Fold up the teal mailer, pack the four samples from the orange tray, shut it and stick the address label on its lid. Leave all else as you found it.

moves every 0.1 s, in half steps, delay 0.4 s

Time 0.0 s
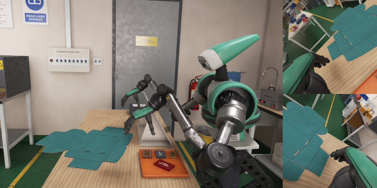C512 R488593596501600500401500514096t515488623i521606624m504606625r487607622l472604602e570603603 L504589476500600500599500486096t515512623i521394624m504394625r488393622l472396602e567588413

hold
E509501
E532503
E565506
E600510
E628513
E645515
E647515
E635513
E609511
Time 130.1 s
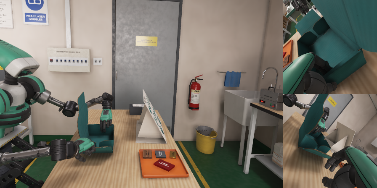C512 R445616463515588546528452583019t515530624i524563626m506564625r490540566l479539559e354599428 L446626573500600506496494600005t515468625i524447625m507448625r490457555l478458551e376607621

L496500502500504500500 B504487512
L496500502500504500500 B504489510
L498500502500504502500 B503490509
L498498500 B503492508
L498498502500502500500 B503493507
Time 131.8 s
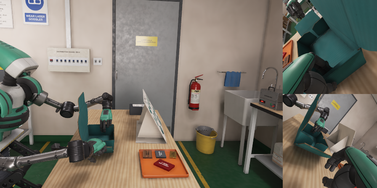C512 R456616463511588547521452585019t515530624i524563626m506564625r490540566l479539559e368599420 L446627573500600506496494600005t515468624i524447625m506448624r490457555l478458551e373607615

L498528502
Lm500503499
hold
L500526502
hold
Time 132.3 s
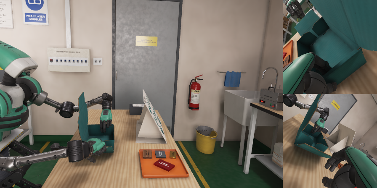C512 R456616462511587547521452585019t515530624i524563626m506564625r490540566l479539559e368599420 L446627573501600506496494600005t515468624i524448625m506449624r490457554l478458550e373607615

hold
R513530526504494498500 L500528504
R521558550508486497500 L500530504
R518560572512476497500
R512532578512472497500 L500532504
R505500581506466499500
R504476577502464500500t500498500i500503500m500502500
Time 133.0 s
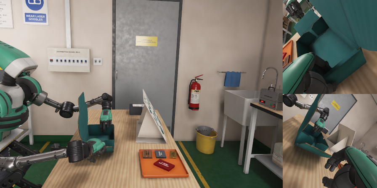C512 R456617463511587548520451585019t515530624i524563626m506564625r490540566l479539559e369600421 L446627573502600506496494600005t515469624i524448624m506449624r490457554l478458550e373607615

R502458573500468500500t500497500m500503500
R499452568498476502500t500498500m500502500
R495448570496486500500t500496500i500504500m500505500 L500532502
R492448572496494500500e511490509
R492458576496500500500m500505500
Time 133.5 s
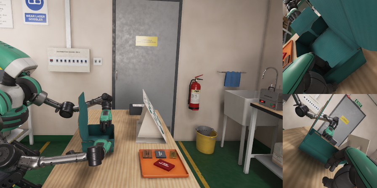C512 R458624481500583556500444583019t515530624i524564626m506564625r490540566l479539559e382603436 L446627573502600506496494600005t515469624i524448624m506450624r490457553l478458550e373607615

R492468576496502500500 L500526500
R491484567 L500518500
R492496555498500500500 L498518500
R495510546486500499500m500501501 L498522500
R496520540474500497500 L500524500
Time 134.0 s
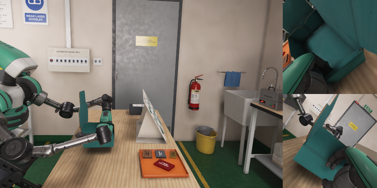C512 R456611500492584553488446583030t515525624i524569626m506570625r490540566l479539559e387600441 L446630574501600507496494600005t516470625i523449624m506450623r490457555l478458551e373608615

R496526534470500497500 L500524498
R495526528474500497500i501508502m500508503 Lt499484496i500501500m499500500
R497524524476498495500i502512503m501511504 L500516496
R498526522476498495500i502514503m501512504 Li500498501
R500532516474500497500i502512502m501509503 Lt500482496i499500500m501500500
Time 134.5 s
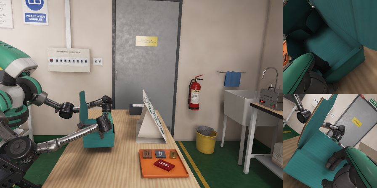C512 R454610512494589545488454588024t515525624i523563624m506564623r490540566l479539559e389600445 L445632574500600506496494600005t516471625i523450624m506451623r490457556l478458551e372608615

R501538510472500497500
R502540504472500497500i500502500
R502536498476500497500i499496499m500503501 Lt500482495
R503538490478500498500i499494499m500502502
R504538484480500500500
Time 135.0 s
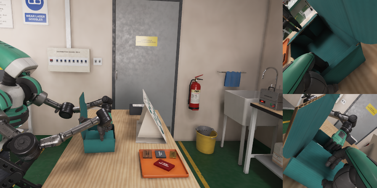C512 R454614516496596528486472595031t515525624i524570626m506571626r490540566l479539559e391597447 L445632573500600507496493600007t516473625i523451624m505451623r490456556l478458551e372608614

R506534481482500500500m500501503
R506510485t500502500i500499500m499497500
R505506490492502499500t500504500m499496499
R504506496490502499500t500504500i500498500m500496498
R506506501490500499500t500504500
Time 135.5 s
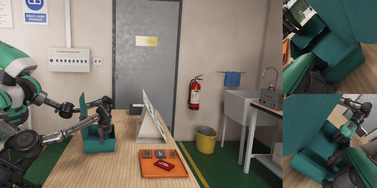C512 R454621515499600508485492599034t515524624i524571625m507574627r490540566l479539559e393596448 L445632573500600508497492600007t516473625i522451624m506451623r490456556l478458551e372608614

R506504503492500499500t500504500
Rt500504500
Rm500498499
R502506496498500500500t500503500
Rt500503500
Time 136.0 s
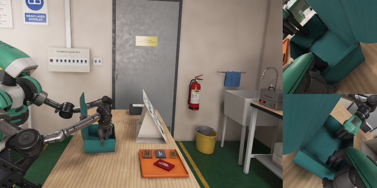C512 R454622514500600501486499599030t515528624i524573626m507574626r490540566l479539559e394595449 L445632573501600508497492600007t516473625i522451624m506451623r490456556l478458551e372608614

Rt500503500m499499500
Rt500503500
Rt500503500
Rt500503500
Rt500503500
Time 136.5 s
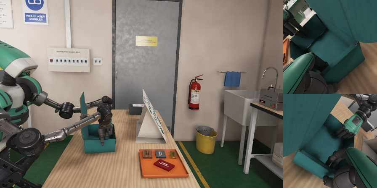C512 R454622515501600499486501599024t515533624i524572626m507573625r490540566l479539559e394594449 L445632573501600508497492600007t516473625i522451624m506451623r490456556l478458551e372608614

Rt500504500
Rt500503499i499496499m500497499
Rt500506498i499494499m500495499r500500499l500500499
Rr500500498l500500498
Rt501506498r500500497
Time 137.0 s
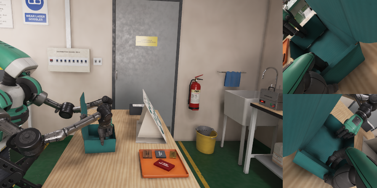C512 R454622515501600499486501599021t515537625i524573626m506574626r490540566l479539559e394594449 L445632573501600508497492600007t516473625i522451624m506451623r490456556l478458551e372608614

Rt501507497i500494499m500496498l500500498
Rt501508497i500493499m500495498r500501498
R502502498t501508497m500494498r500501498l500501498
Rt501509497i499493498
Rt501509497i499493498m500495499r500500498
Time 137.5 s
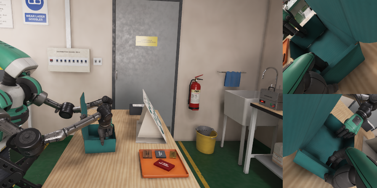C512 R455623514501600499486502599017t515540624i524571626m506572625r490540564l478539558e394594449 L445632573501600508497492600007t516473625i522451624m506451623r490456556l478458551e372608614

Rt501510496i499493498l501500499
Ri499492498m500494498
Rt502511495r500501499
Rt502512495i499491498m500493498l500500499
hold
Rt502514495i499490498m499492498r499500499
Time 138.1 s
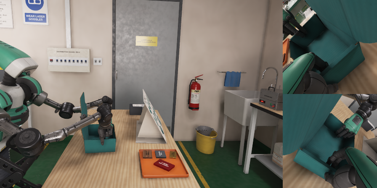C512 R455623514501600498486502599012t515542623i524569625m506570625r490541561l479540555e394594449 L445632573501600508496492600007t516473625i522451624m506451623r490456556l478458551e372608614

Rt502515494i499489497l500501499
Rt502516493m499491497r500500499
Rt503518492i498488497r500501499
R502502500498500502500t502515494i499490498m500492498
R499502506490498499500t501506498i500496499m500497499r499500500
R499502512482498498500t500499500i500501500m500501500r500499501
R496500518476496495500t500499500m500502500e516478518
R496502518474496495500t500500499i500503500m500503500
R498510516474496495500t500501499i500503500m500503500
R501522512474500497500t501503499
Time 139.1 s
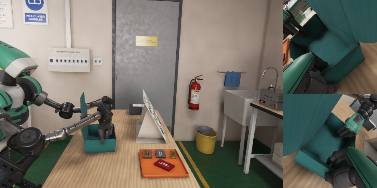C512 R454623514501600494485506599013t515541623i524568625m506569625r490542559l478541553e394594450 L445632573501600508496492600007t516473625i522451624m506451623r490456556l478458551e372608614

R501528510476500497500t501505498m500502500
R499530508476500495500t502507498
R499530508474500495500t502508497
R501530508472500495500t502509497
R501522508480500496500t501502499i500501500m500501501r500499507l501498506
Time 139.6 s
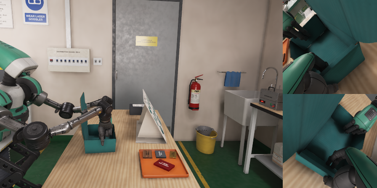C512 R454624517504596473484527595025t514533624i524573625m506573625r490541559l478541553e398589455 L445632573501600508496492600007t516473625i522451624m506451623r490456556l478458551e372608614

Rt500506499i500498500m500498500r500499506
Rt500516496i499495499m500494499r500500503l500499503
Rt502527492i499491499m500489498r500500497l500501498
R502516502496500502500t503534488i499488498m500486497r500500497l501500497
Rt503533488i499487498m500485496r500500497l501501498
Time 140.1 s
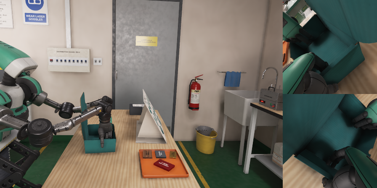C512 R454628517508590457486544589032t515528624i524574625m506576625r490540563l479540556e400588460 L445632573500600508496492600007t516473625i522451624m506451623r490456556l478458551e372608614

Rt503529489i498487497r500500497l501501498
Ri498488497l500500498
R499512508t503526490r500500497l500500498
R499508508r500501497l500500498
R501506508498500500500l500501498
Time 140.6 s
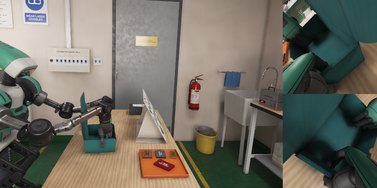C512 R454628516507590457486544589020t515535622i524569625m506570624r490541561l479540555e400588460 L445632573500600508496492600007t516473625i522451624m506451623r490456556l478458551e372608614

R501504510r500501498
R501502508500500500500r500501499l500501499
R499500508l500501499
R499498506r499501499
R499498508t503521491r499501499
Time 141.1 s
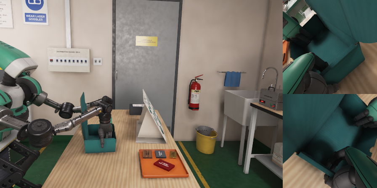C512 R454628516507590457486544589013t515538622i523566624m506567623r490541557l479541552e400588460 L445632574500600508496492600007t516473625i522451623m506451623r490456556l478458551e372608615

hold
Rt503523490i499490497m499492497
hold
hold
R501500508t503520491i500493498m500495498
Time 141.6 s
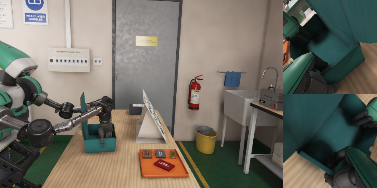C512 R454628516507590457486544589010t515540622i523565624m506565623r490542556l478542551e399588459 L445632574500600507496493600007t516473625i522451623m506451623r490456556l478458551e372609615

Rt501508497i500497499m500498499
R501500508500500500500t500499500i500501500m500501500
R499500508t500499500
Rt500499500i500502500m500503500
R502500504t500500499i500503500m500503500
R502498504t500497500i500505501m500505501r500500501
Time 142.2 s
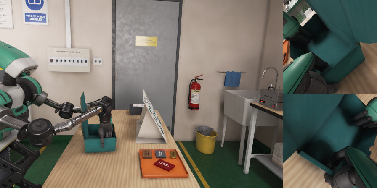C512 R454627516507590457486544589008t515540622i523563624m506563622r490543556l478542551e400588459 L445632574500600507496493600007t516473625i522451623m506451623r490456556l478458551e372609615

R502496502t500489501i500506501m500505502r500498503l500500503
R502482502t500486501i501504501r500498506l501498505
R502468500t500486501i501502501m501501502r500499504l501497505
R502460500t500494501m501500501l501498504
R502462498t500500501m500500501r500500502l500500502
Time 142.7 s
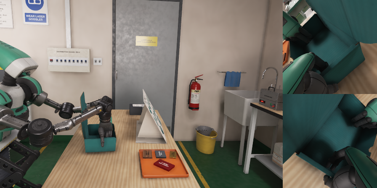C512 R454627517507590457486544589019t515534623i523567624m506568623r490542556l478542551e400588460 L445632574500600507496493600007t516473625i522451623m506451623r490456556l478458551e372609615

R502480496512500503500l500500502
R501500494526500505500r500500502l500500502
R501516490533498508500i500501500r500500502
R501516490535498508500r500500502
R501512492532498505500r500500502l501500501
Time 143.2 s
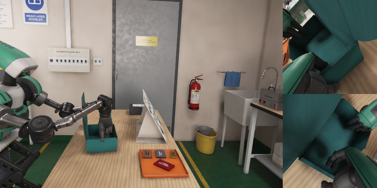C512 R454619517507590457486543589034t515521624i524571625m506571625r490541562l478540557e401585460 L445632574500600506496494600006t517472625i522451623m506451623r490456556l478458551e372609615

R501510494526500505500e487516474
R502508496524500505500
R505508494522500504500
R502506496516500504500
hold
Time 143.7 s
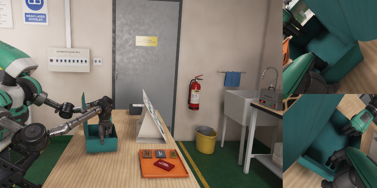C512 R454622516503599483483517597034t515522625i524571625m506571625r490541565l479539559e397590453 L445632574500600507496493600006t517472625i522451623m506451623r490456556l478458551e372609615

hold
Rt500504500i500498500m500497500
Rt500506500i500495500m500495500
Rt500506500
Rt500505500i500495500m500495500
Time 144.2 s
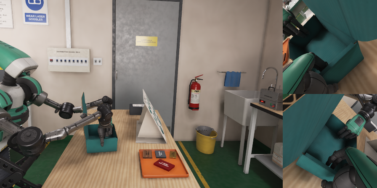C512 R454623516501600496483504599034t515522625i524571625m506571625r490541566l479539560e395593450 L445632574500600507496493600006t517472625i522451623m506451623r490456556l478458551e372609615

Rt500505500i500495500m500495500
Rt500505500i500495500m500495500
Rt500505500i500495500m500495500
Rt500505500i500495500m500495500
Rt500505500i500495500m500495500
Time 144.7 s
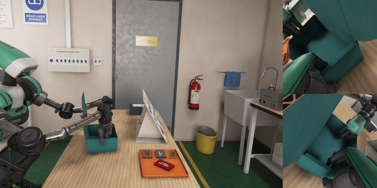C512 R454623516501600496483504599021t515529625i524566625m506565625r490541566l479539560e395593450 L445632574500600507496493600006t517472625i522451623m506451623r490456556l478458551e372609615

Rt500505500i500495500m500495500
Rt500501500i500495500m500500499
Rt500507498i500497499m500496498
Rt502519493i498493497m500491496r500500498l500500498
Rt503530486i497488494m499486493r500500497
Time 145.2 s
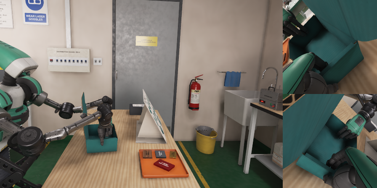C512 R454623516501600496483504599008t515535625i524558626m506558626r490541566l479539560e395593450 L445632574500600507496493600006t517472625i522451623m506451623r490456556l478458551e372609615

R502500500t504532484i497486493m499485492l501500497
Rt504531485i497486494m499485492r500500497
Rr500500497l501501498
Rl500500498
Rr500500497l500500498
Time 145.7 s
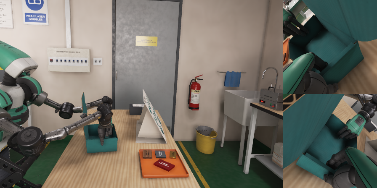C512 R454623515501600496483504599004t515537625i523556625m506557625r490541564l479539558e395593450 L445632574500600507496493600006t517472625i522451623m506451623r490456556l478458551e372609615

hold
Rr500501497l500501498
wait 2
Rr500501498l500501498
R502502500
hold
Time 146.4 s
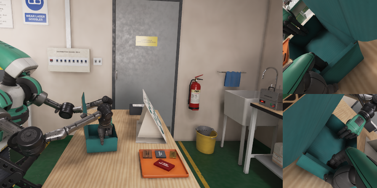C512 R454623515501600496483504599004t515538624i522556625m507557625r490541558l479540553e395593450 L445632574500600506496494600006t517472625i522451623m506451623r490456556l478458551e372609615

hold
R502506500t503526489i499488496m499488494r500501500
R502512500t503522491i500490496m499489495
R502516500t502519493i500492497m499491496
R502516502t502518493i499493497
R502520502t501516494i498494498m499492497
R502526500i498495498m499493497
R502530500t501515495i499496499m499494498
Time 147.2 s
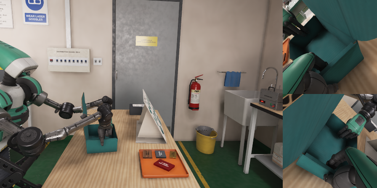C512 R454624515501600496483504599004t515537624i524556625m507557625r490543556l478541551e395593450 L445632573500600507496493600006t517472625i522451623m506451623r490456556l478458551e372609615

R502534500i499495498
R502532500t502515495
R502528500t502514496
R502530500i499496499
R502534500m500495498
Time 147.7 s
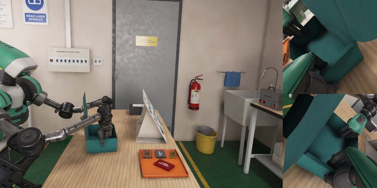C512 R454626516501600496483504599005t515536624i523556625m506556625r490543556l478541551e394594450 L445632573500600507496493600006t516472625i522451623m506451623r490456556l478458551e372608614

R502534498
R502536498
R502538498
R502538498
R500538496
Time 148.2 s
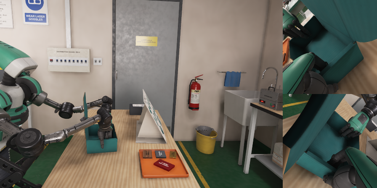C512 R454627516502600497483504599005t515535625i523555624m506555624r490543554l478541551e394595450 L445632574500600507496493600006t516472625i522451623m506451623r490456556l478458551e372608614

hold
hold
R500518496497500506500 L502506500498500500500t499487497
R500502496498500504500t501512496i500498499m500497499r500500501 L504498500500500500500t500496499r500501500
R502496496t500504499i500499500m500499500 L504496500t500501500m500499500r500500501
R502494498t500499500i500499500m500500499 L504492500t500502500i500499500m500498500r499500500
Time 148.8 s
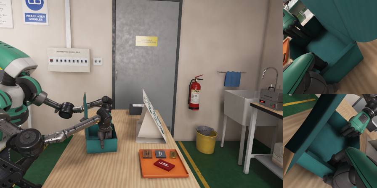C512 R454628516503600496483504598005t515534625i523554624m506555624r490543554l478541551e394595450 L445632574500600507496493600006t516472625i522451623m506451623r490456556l478458551e372608614

R500492498t500498500i500500499m500500499r500500499 L500490500t500502500i500498500m500497500r500500499
R498484500t500497500i499501499m500501499 Lt500502500i500497500m500497500r500500499
R498462498498498502500t500497500i500502500m500502500 L500494500t500504500i500492501m500492501r500501501l500501501
R500436496498496502500t500494500i500506500m500506500r500499501l500499501 L500490502t499508500i501486501m500483502r500504504
R503420494498494504500t500494499i500510500m500509500r500499503l501498503 L500464502t499511499i501480501m500483501r500502505l500501504
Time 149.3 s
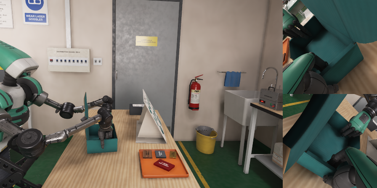C512 R454627516502600495483505598007t515534625i524556625m506556625r490543555l478541551e394595450 L446632574500600508496492600009t516474625i522450624m506450623r489456557l478458551e373608614

R505418487498496504500t500500499i500506500m500503500r500498507l501498505 L500440500t499507499i501483501m500484501r500502507l501501504
R514426463498502502500t500497500i500508501m500506501r500498505l500500504 L500422500500492500500t500501500l501501506
R521440436500512500500t500492500i500509501m500509501l500500503 L500422502498484502500t500497500m500495501r500502504
R516460421500524500500t500486500i500513500m500515500r500499505 L497422512498476502500r500500502l500501504e505470525
R504476422500532500500t500483500i500516500m500517500l500500502 L491424523496474502500m500499500r500500501l500500502e498468536
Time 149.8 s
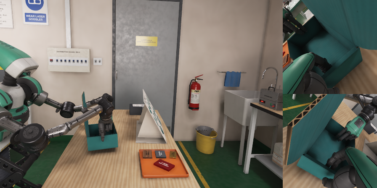C512 R455614515500600494480506598022t515528625i523564625m507564624r491542556l478540553e396590451 L446626574500600507496493600036t515484625i523432625m506432624r490459561l478460553e373607615

R496488427500538500500t500482500i500517500m500517500 L481432550496476500500e480472556
R493490431500540500500t500485500i500513500m500514500r499500502l500500502 L470446571494478497500e465480567
R493492431502540500500l501499502 L466462577494474497500e451494567
R493490431502538500500i500503500l501500501 L467474567490468497500
R494492429502538500500l501500501e458494441 L468482559490466495500
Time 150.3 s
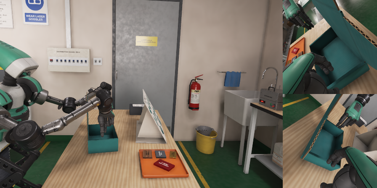C512 R458602498499600494497506600053t515513625i523582626m507581625r491540564l478540557e395584445 L445607577499600505480495598041t515482624i523425625m506425625r490459566l478461559e376600619

R496492429500538500500 L468484557490464495500
R494492429500538500500 L468482557490464495500
R493490431500538498500 L468480557490464495500t500499500
R493490431500540498500 L462478550492464497500i500501500m500501500
R495490431502540500500 L458472540494464499500
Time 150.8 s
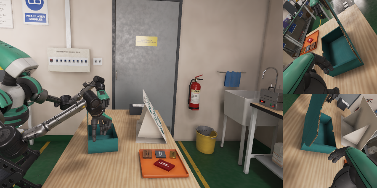C512 R456599481498600496531505595076t515501625i523592626m507592625r490540566l479539559e386585430 L437598593503600498456503590042t515482624i523425625m506425625r490459566l478461559e364599633

R494490429502538500500 L451462523498464502500
R494490429502538500500 L443452504503466506500
R494490429500538498500 L436442481509468513500
R496492429500540500500 L435440467510474515500e506450521
R495490431500538500500 L459460473507484511500e506458515
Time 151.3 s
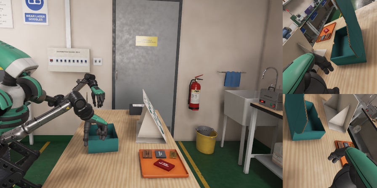C512 R454597464497600498561504579076t515501625i523592626m507592625r490540566l479539559e374583418 L428592605507599493430510571040t516481624i523426625m506426625r490459566l478461559e349601643

R495490431500538500500 L483484490
R493490431500538500500 L498498500500498502500
R493490431500540498500
R494490429502540498500
R494490429502538498500
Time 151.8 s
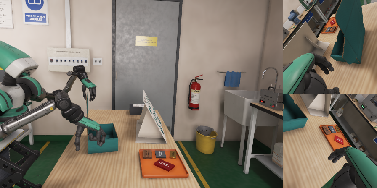C512 R453594446497600499584503555076t515501625i523592626m507592625r490540566l479539559e363578410 L414581601500600500416500554040t516481624i523426625m506426625r490459566l478461559e345592649

R494492429500538500500
R493490431500538500500
R495490431500540500500
R495490435500536500500
R497494457500524500500 L500500500
